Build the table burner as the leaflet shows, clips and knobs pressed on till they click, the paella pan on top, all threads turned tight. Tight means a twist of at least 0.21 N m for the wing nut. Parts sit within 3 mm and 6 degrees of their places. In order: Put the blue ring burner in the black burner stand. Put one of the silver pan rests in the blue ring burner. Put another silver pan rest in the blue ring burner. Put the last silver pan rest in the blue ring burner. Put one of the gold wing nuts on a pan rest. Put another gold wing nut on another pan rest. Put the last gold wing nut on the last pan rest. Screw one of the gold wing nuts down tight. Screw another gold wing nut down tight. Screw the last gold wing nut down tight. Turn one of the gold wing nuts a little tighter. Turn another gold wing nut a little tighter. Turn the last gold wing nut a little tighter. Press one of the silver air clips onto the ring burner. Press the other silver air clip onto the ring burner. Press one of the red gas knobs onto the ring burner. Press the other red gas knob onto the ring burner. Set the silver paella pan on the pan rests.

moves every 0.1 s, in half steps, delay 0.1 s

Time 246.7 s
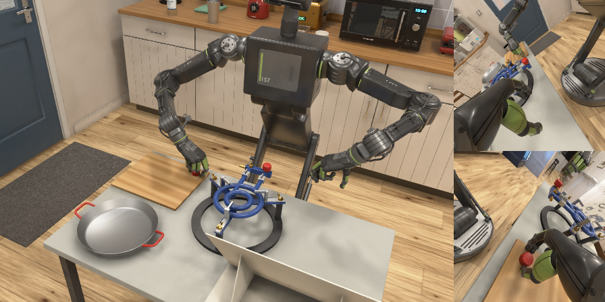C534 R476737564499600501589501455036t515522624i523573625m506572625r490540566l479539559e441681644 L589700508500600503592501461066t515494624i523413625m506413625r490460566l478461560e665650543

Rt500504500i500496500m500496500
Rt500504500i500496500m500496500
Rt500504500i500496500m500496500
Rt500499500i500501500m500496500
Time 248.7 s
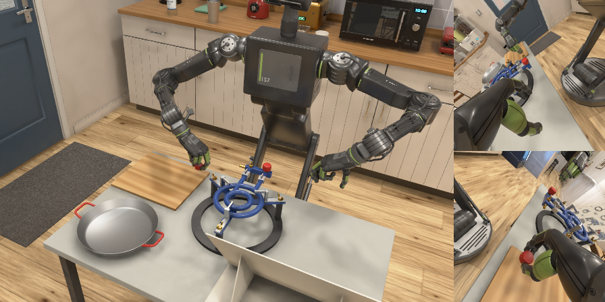C534 R478729563499600501589501454022t515529624i524566625m507565625r490541557l478541552e439678643 L589700508500600503592501461066t515494624i523413625m506413625r490460566l478461560e665650543

R583436472502510499500t502512497i499493498m500495498r499501499
R585440471500512500500
R588446471500512500500r500502499
R589448470499510498500
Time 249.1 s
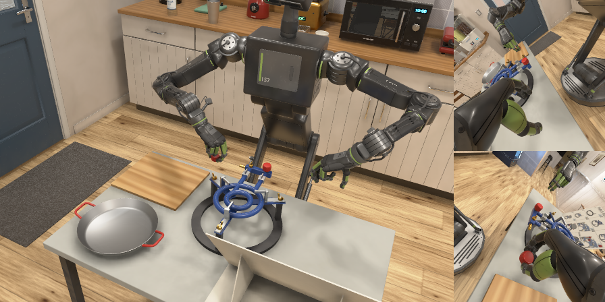C534 R497713557500600501585501447022t515529624i524566625m506564625r490542556l478542551e441680631 L589700508500600503592501461066t515494624i523413625m506413625r490460566l478461560e665650543

R591452469500510497500t501513497m500495498
R591458469502512499500
R589474470500512500500
R579492473499510498500
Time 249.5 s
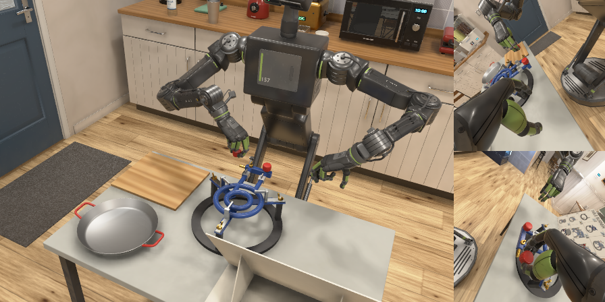C534 R516703549500600501580501440021t515529624i524566625m506564625r490543556l478542551e449683613 L589700508500600503592501461066t515494624i523413625m506413625r490460566l478461560e665650543

R547510483499506498500
R516520495
R502518503
hold
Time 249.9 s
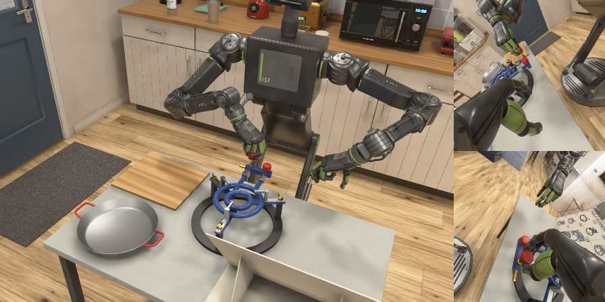C534 R527704545500600501577500437021t515529624i524566625m506564625r490543556l478542551e456685605 L589700507500600503592501461066t515494624i523413625m506413625r490460566l478461560e665650543

hold
hold
R497508500498502501500
R496514498500502503500
R497514500500502503500
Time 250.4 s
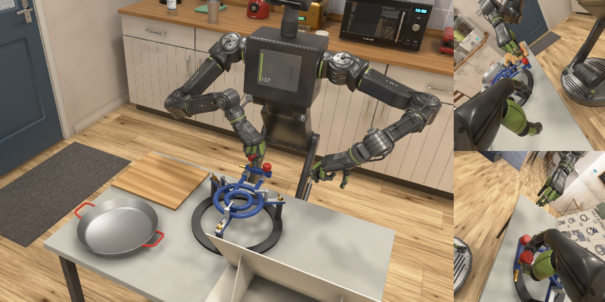C534 R527705545501600501577500437021t515529624i524566625m506564625r490543556l478542551e456686605 L589700508500600503592501461066t515494624i523413625m506413625r490460566l478461560e665650543

R498512501
hold
hold
hold
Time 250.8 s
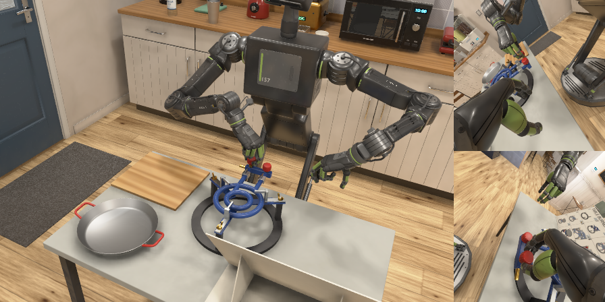C534 R527708545499600500577501436021t515529624i524566625m506564625r490543556l478542551e456687606 L589700508500600503592501461066t515494624i523413625m506413625r490460566l478461560e665650543

R501504502t502519494i498489497m500491497
R501510502t503523492i498487496m500490496
R501512502t503524492i498486496m500489496
R500512503
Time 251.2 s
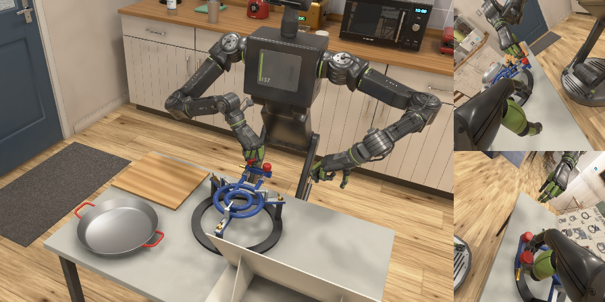C534 R527709545499600500577501436021t515530624i523566625m506564625r490543556l478542551e457687606 L589700508500600503592501461066t515494624i523413625m506413625r490460566l478461560e665650543

R500512503
R500512503
R500516503
R500518503
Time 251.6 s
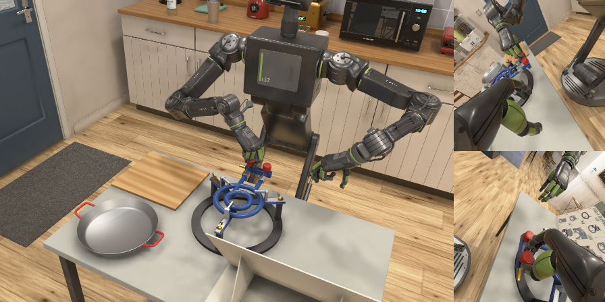C534 R527710545499600500577500436020t515529624i524565625m507564625r490543556l478542551e457688607 L589700508500600503592501461066t515494624i523413625m506413625r490460566l478461560e665650543

R500508503
R500500503
R500494503
R500490503
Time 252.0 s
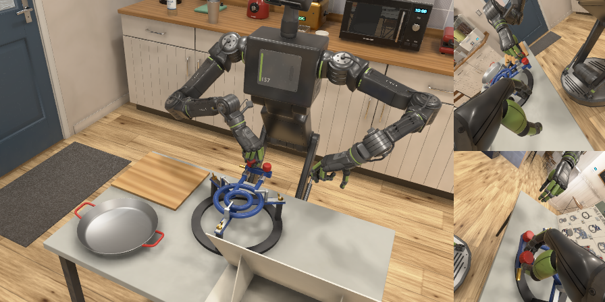C534 R527710545499600500577501436020t515529624i524565625m507564625r490543556l478542551e457688607 L589700508500600503592501461066t515494624i523413625m506413625r490460566l478461560e665650543

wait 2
R501494504
R500498503t502519494i499490497m499492497
Rt501506498i500497499m500497499
Rt500499500i500501500m500501500
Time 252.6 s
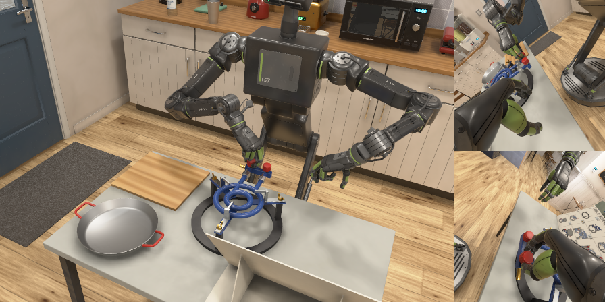C534 R527710545499600500577501436021t515529624i524566625m506564625r490543556l478542551e457688607 L589700507500600503592501461066t515494624i523413625m506413625r490460566l478461560e665650543

Rt500497500i500503500m500503500
Rt500495500i499505500m500505500
Rt500490500i499510500m500510500r500498504l500499504
Ri500506500l500499503
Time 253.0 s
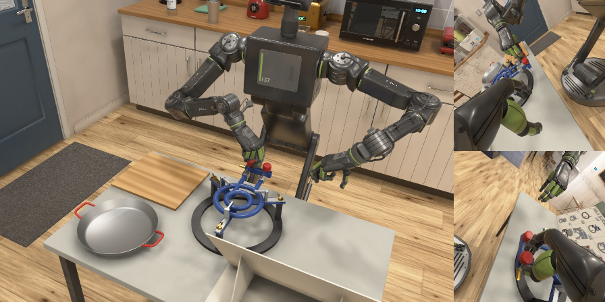C534 R527710545499600500577501436029t515525624i524570625m506568625r490543556l478542551e457687607 L589700508500600503592501461066t515494624i523413625m506413625r490460566l478461560e665650543

Rt500495500m500505500r500498507l501498506
Rt500499500l500499503
Rt500501500i500499500l500500503
R501498502m500499500r500500502l500500502 L500498503
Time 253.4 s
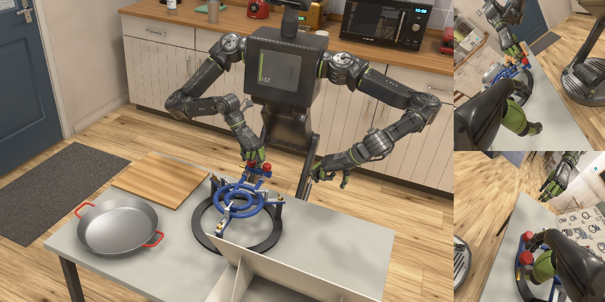C534 R527710545499600500577501436042t515518624i524575625m507575625r490541562l478539556e457687607 L589700508500600503592501461066t515494624i523413625m506413625r490460566l478461560e665650543

R501486502r500500502 L500490503
R500466503r500500502 L500480500
R500440503l501500501 L500464500
R501424504r500499501 L498454501
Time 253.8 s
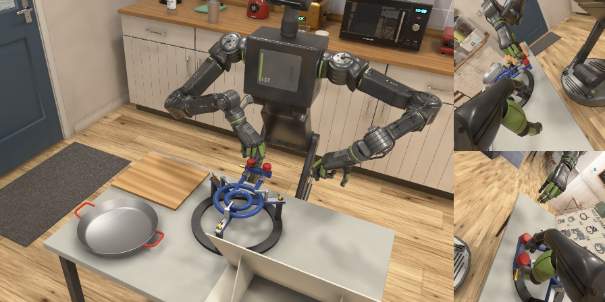C534 R527705545499600500577501436040t515519624i524574625m507574625r490541565l478539558e456686605 L589697507500600503592501460066t515494624i523413625m506413625r490460566l478461560e665649543

R500432503 L500460503
R500456503l500500501 L501474502
R500478503 L500488503
L498496501
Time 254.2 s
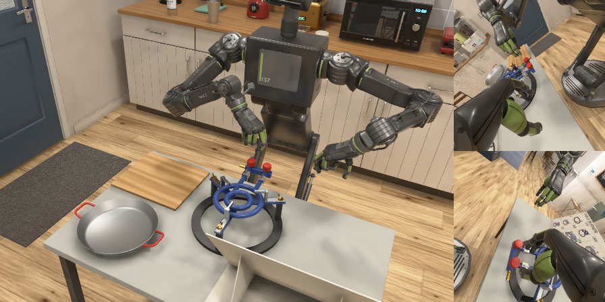C534 R527693545499600500576501436040t515519624i524574625m507574625r490540566l479539559e456680599 L589690508500600503592501460066t515494624i523413625m506413625r490460566l478461560e665647543

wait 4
L500498503
hold
hold
hold
B502497499
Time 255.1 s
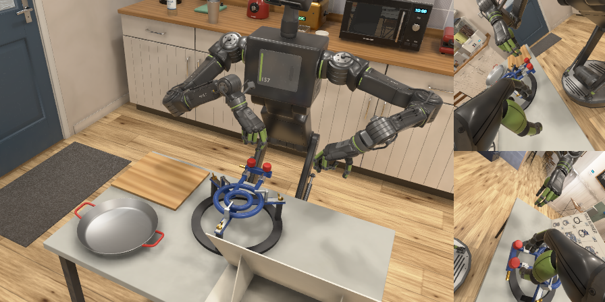C534 R527692545499600500576501436040t515519624i524574625m507574625r490540566l478539560e456679599 L589690508500600503592501461066t515494624i523413625m506413625r490460566l478461560e665647543

B508489496
B516476492
L490500500 B523465488
B528456486
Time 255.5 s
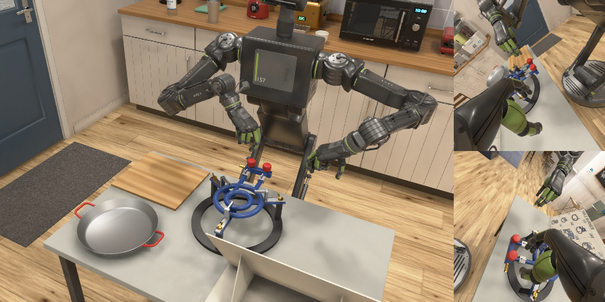C534 R519692544499600500575501434040t515519624i524574625m507574625r490540566l478539560e450679599 L580690506499600503591502459066t515494624i523413625m506413625r490460566l478461560e658647540

B531452484
B532451484
L501500502 B530454484
B526459487
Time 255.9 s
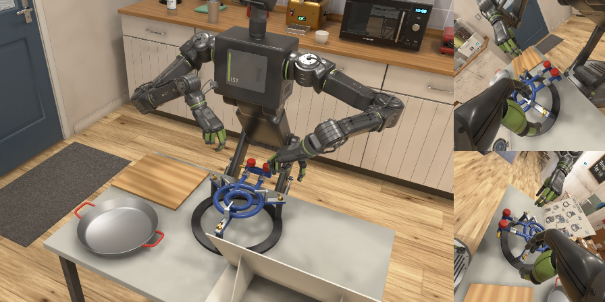C534 R489692543499600500572501431040t515519624i524574625m507574625r490540566l478539560e425679601 L549690502500600503589501455066t515494624i523413625m506413625r490460566l478461560e630647533

B520469490
B513480493
hold
hold
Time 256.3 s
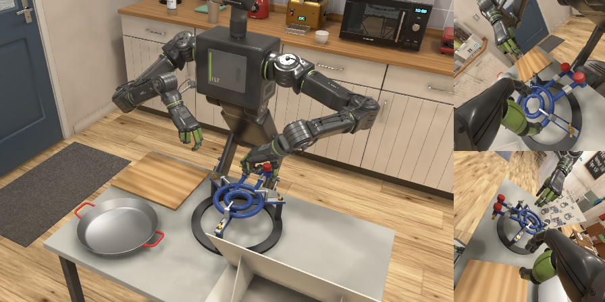C534 R472692543500600500570501429040t515519624i524574625m507574625r490540566l478539560e408679603 L530690500501600503588501452066t515494624i523413625m506412625r490460566l478461560e610647528

R504500499t500499500i500501500m500501500 L506500500t500501500i500499500m500499500 B500500500
R488504495500506500500t500487500i500513500m500513500 L490496498500494500500t500508500i500492500m500492500
R467510489500512500500t500479500i500521500m500521500 L469492492500486500500
R443518478500522500500 L446498484499472498500
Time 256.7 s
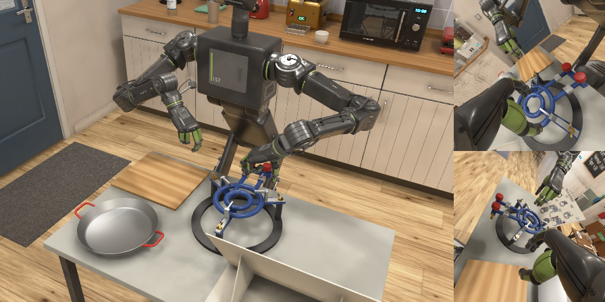C534 R472692542499600500569501428045t515517625i524577626m507577625r490540566l478539560e407680604 L531689500500600503589501454070t515495624i523411626m506411625r490460566l478461560e609647528

R423524464500532500500 L427510474497458500500
R401530454499540498500 L404522467496444498500
R388534451499544498500 L391528463496436498500
R383538448500548500500 L385534460496434498500
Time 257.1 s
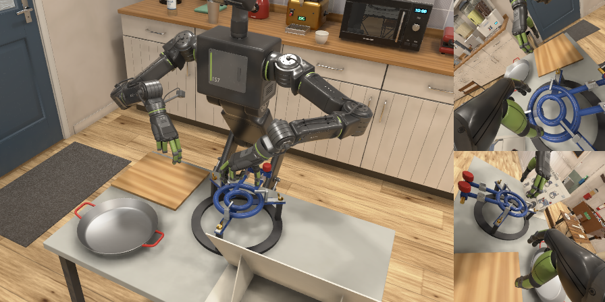C534 R453698534500600501548501412082t515498624i524595625m507595625r490540566l479539560e403680610 L512692493500600502599500488082t515502624i523405625m506405625r490460566l478461560e602650523

R386538448500548500500 L385538460494432500500
R386538448498548501500 L385542460494432500500
R386538448498548501500 L386542461494434500500e397516468
R385538447498548501500 L388546460494434500500
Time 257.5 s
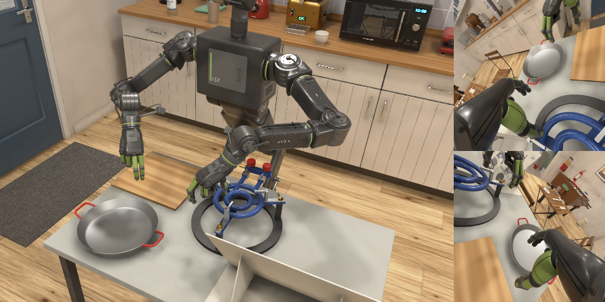C534 R428707522500600501514502401082t515498624i524595625m507595625r490540566l478539560e402681614 L488700484500600502593500536082t515502624i523405625m506405625r490460566l478461560e585655515

R386538446498546501500 L388548460492434499500
R387540447498546501500 L392552462493436498500
R391542449498546501500 L396554463494438500500
R401540454498542501500 L410558470496446498500
